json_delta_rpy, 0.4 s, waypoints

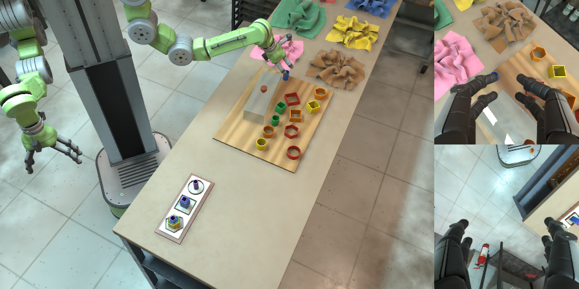R 469 -210 274, 11 0 -99, 15 99 1, 126, tips 18 -74 147, 18 74 147, -18 74 147, -18 -74 147. L 233 732 142, 0 54 -84, 100 -1 0, 32, tips 18 24 147, 18 -24 146, -18 -24 147, -18 24 146. Base. Camera 1242 60 1237, -54 19 -82, 36 93 -2

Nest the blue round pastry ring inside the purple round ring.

{"right": {"position": {"x": 0.1, "y": 0.2, "z": 0.0}}, "left": {"position": {"x": -37.6, "y": 51.2, "z": -42.4}, "rotation": {"roll": 0.5, "pitch": -0.1, "yaw": 8.6}, "thumb": {"thumb_x": 0.0, "thumb_y": -0.2, "thumb_z": -0.1}, "index": {"index_x": 0.0, "index_y": -0.3, "index_z": 0.1}, "middle": {"middle_x": 0.0, "middle_y": -0.2, "middle_z": -0.1}, "ring": {"ring_x": 0.0, "ring_y": 0.3, "ring_z": 0.1}}, "base": {"forward": -0.2, "left": 0.0, "turn_left": 0.0}}
